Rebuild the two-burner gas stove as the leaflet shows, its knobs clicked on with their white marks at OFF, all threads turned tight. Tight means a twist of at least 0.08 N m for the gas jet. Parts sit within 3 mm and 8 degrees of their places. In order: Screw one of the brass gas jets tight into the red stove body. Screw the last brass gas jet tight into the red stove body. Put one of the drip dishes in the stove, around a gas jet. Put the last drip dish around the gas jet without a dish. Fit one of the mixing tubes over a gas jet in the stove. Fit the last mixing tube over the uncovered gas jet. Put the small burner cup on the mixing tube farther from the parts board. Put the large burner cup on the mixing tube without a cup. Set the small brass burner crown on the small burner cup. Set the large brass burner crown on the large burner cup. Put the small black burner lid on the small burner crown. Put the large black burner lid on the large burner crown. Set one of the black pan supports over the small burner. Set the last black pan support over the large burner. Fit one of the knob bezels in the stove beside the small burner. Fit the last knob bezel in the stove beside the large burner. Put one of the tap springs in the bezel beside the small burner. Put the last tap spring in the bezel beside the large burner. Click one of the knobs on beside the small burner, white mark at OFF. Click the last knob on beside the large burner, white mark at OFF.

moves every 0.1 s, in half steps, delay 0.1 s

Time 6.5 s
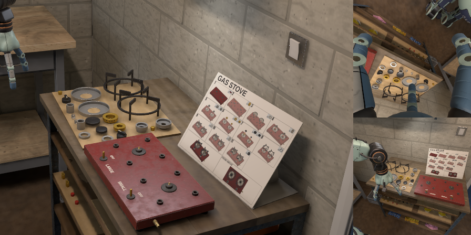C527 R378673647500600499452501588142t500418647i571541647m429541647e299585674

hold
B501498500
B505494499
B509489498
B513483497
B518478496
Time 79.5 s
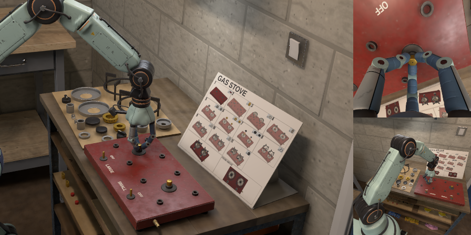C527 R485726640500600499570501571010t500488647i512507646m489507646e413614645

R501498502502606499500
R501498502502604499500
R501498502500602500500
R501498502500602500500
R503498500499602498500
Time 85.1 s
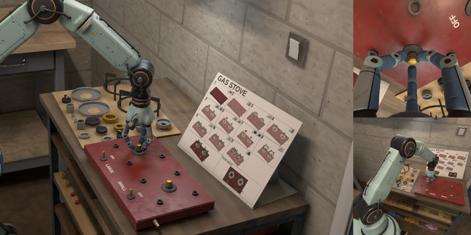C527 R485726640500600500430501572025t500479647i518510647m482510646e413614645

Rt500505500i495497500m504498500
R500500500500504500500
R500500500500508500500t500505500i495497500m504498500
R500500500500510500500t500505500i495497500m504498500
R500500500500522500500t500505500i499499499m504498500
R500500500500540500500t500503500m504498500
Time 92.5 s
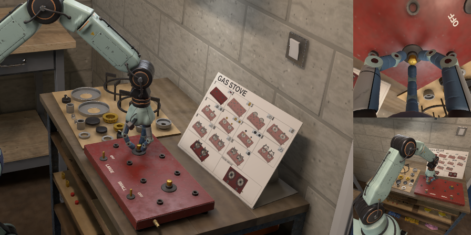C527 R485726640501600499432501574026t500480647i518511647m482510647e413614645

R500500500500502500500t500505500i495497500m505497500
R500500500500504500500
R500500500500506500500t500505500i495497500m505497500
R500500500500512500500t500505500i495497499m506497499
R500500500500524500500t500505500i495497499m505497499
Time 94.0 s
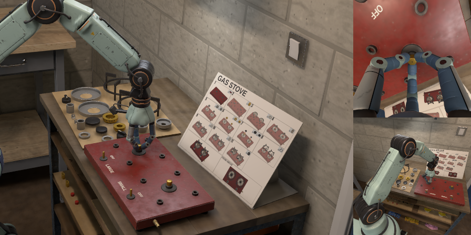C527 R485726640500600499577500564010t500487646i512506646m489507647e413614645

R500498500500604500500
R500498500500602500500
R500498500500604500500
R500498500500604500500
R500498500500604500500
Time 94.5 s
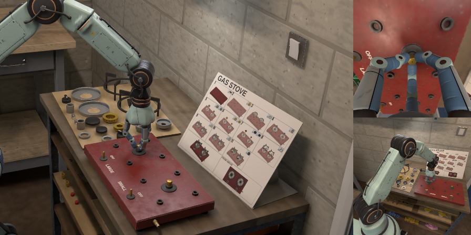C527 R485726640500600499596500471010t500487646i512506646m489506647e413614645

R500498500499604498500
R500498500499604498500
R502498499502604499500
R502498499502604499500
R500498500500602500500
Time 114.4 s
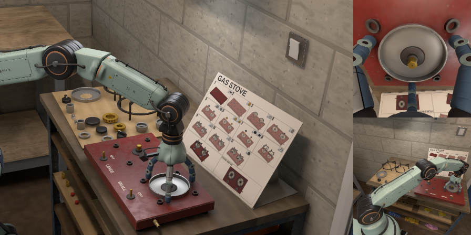C527 R511729590502600499506501600135t500424647i565538647m434538647e430646619

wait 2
R498480501t500499500i502501500m499501500
R497460508
R485450529
R472454553500498500500
R462462578500496500500
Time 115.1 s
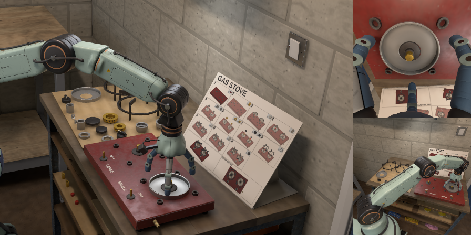C527 R508720594502600499506501600138t500423647i567539647m433539647e426635623

R453474592500496500500
R449482597500494500500
R449490597500492503500
R451496599500492503500
R452498597501490502500
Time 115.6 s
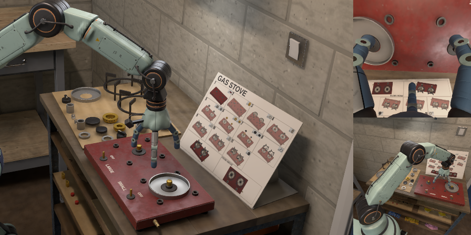C527 R496715620502600499500501600138t500423647i567539647m433539647e415616638

R451498596501488502500
R449500597501486502500
R451500599501486502500
R451500599501488502500
R451500596501488502500
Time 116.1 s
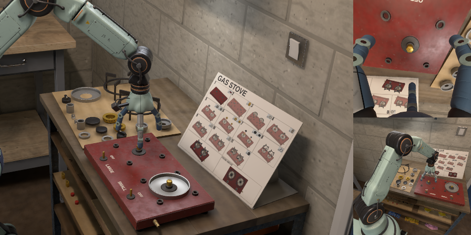C527 R482715647502600499488501599138t500423647i567539647m433539647e405607649

R451500596501486502500
R451500596500486503500
R452500594501488502500
R451500596501488502500
R451500599501486502500
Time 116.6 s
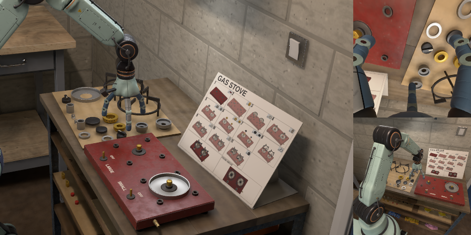C527 R469715674502600499476501597138t500423647i567539647m433539647e397602659

R451500599501486502500
R451500599500488500500
R451500596501488502500
R452500594501486502500
R451500596501486502500
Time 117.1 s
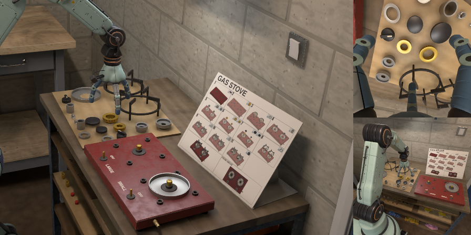C527 R455715701501600499464502593138t500423647i567539647m433539647e392601669

R449500597501488502500
R451500596501488502500
R452500597501486502500
R452504594501488502500
R451506599503488500500
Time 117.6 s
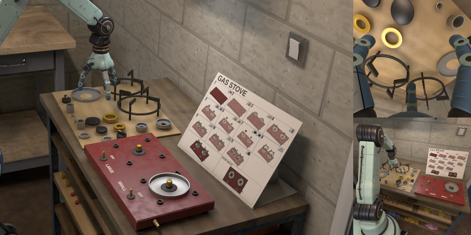C527 R441715728501600499453502588138t500423647i567539647m433539647e389604680

R451510596501490502500
R451516593501492502500
R453530592503492500500
R457542585
R469554564500496500500
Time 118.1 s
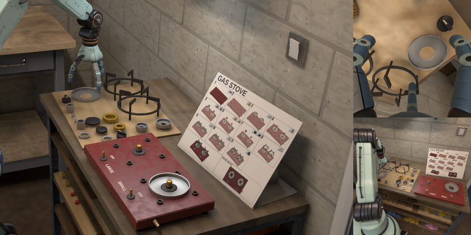C527 R428721754501600499446501584138t500423647i567539647m433539647e387613695

R478562545
R488554523
R497540505
R500522500
hold
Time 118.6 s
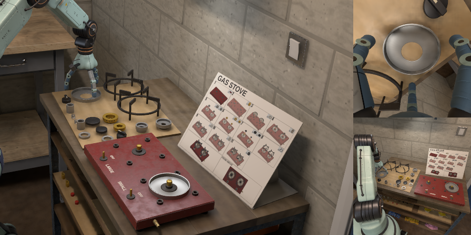C527 R424734763501600499444501583138t500423647i567539647m433539647e388621702

hold
hold
R502510499
R502520499
R500524500
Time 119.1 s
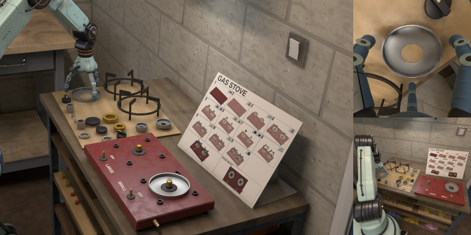C527 R424736763501600499444501583138t500423647i567539647m433539647e389621703

R500520500
R500512500
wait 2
Rt500506500i497498500m503498500
hold
Rm503498499
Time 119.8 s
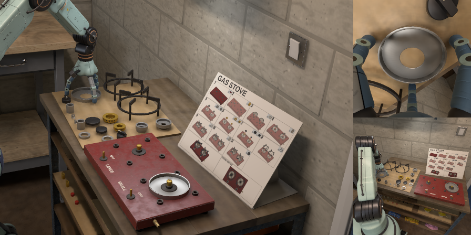C527 R424739763501600499444501583133t500427647i565538647m435538647e389623704

Ri498499499m503498499
Rt500501500i497499500m503498500
Rt500502500i497498499m504498500
Rt500502500i497498500m505497500
Rt500503500i497498500
Ri496498500m501500500
Rt500501501i496498501m504498501
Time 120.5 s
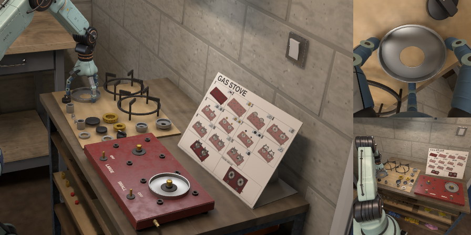C527 R424739763501600499444501583119t500432647i559534647m442533647e389623704

Rt500506501i490494502m512493502
Rt500512501i483490502m520489501
Rt500514501i481490501m520488501
Rm519489501
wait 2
R500480500
R502456499
R503440492
R509436479
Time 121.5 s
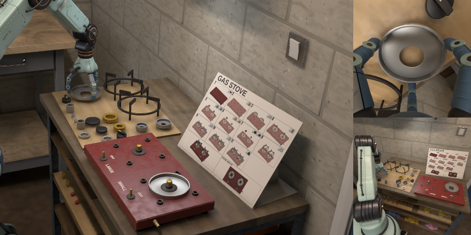C527 R424733763501600500444501583117t500432647i558533647m443533647e388619701

R523440453500498500500
R536452429500496500500
R544468414498496501500
R548480406498494501500
R549488404500492500500
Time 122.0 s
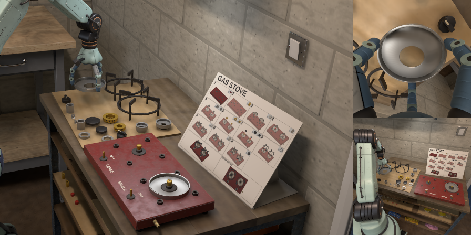C527 R433720745501600500442501582117t500432647i558533647m443533647e389608687

R549492404499490498500
R549496401497490500500
R549498401497490500500
R551498403499490498500
R549500401499490498500
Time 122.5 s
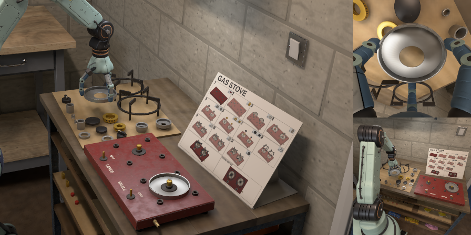C527 R446719718501600500435501576117t500432647i558533647m443533647e392603674

R548498403499490498500
R548498403497488500500
R549500401497488500500
R549500404499490498500
R549500404499490498500i482489501m519488501
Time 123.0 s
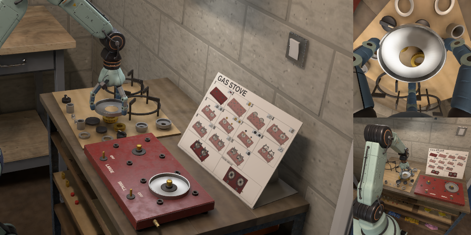C527 R459719691501600499427501568117t500432647i558533647m443533647e396603664

R551500403497490500500
R551500403497490500500
R549500404499490498500
R549500401499490498500
R548502403499490498500
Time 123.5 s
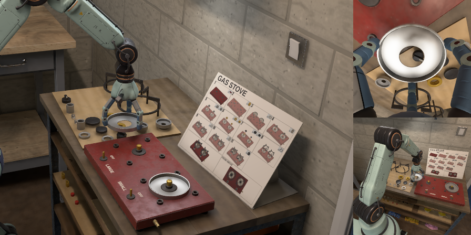C527 R473719664501600499421502561117t500432647i558533647m443532647e403606654

R546502407499492498500
R544504414499494498500
R534508433499496498500
R522514455497498500500
R510522478
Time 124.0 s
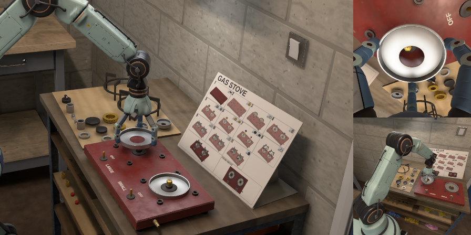C527 R484720642502600499417502556117t500432647i558533647m443532647e411611646

R503526495499500498500
R500518500
hold
hold
R498510501
